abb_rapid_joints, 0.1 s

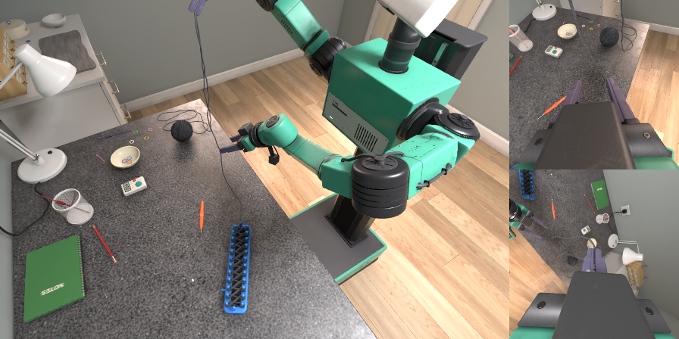R joints 147 51 -85 97 102 -112 -16, 434 -254 591, 60 -9 -80, 69 -44 57, 2. L joints 102 12 -118 114 33 -33 79, 415 -208 202, 36 -68 -64, -88 -47 0, 46. Torso joints 728. Camera 642 366 829, -31 -55 -78, -87 50 -1
T_ROB_R: MoveAbsJ [147.0,51.5,-85.2,97.3,101.8,-112.5,-16.3], vmax, fine, tool0;
T_ROB_R: g_MoveTo 1.7;
T_ROB_L: MoveAbsJ [101.6,12.5,-117.5,114.5,32.5,-33.1,78.8], vmax, fine, tool0;
T_ROB_L: g_MoveTo 46.0;
Set_torso [728.1];

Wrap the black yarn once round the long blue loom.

T_ROB_R: g_MoveTo 0.0;
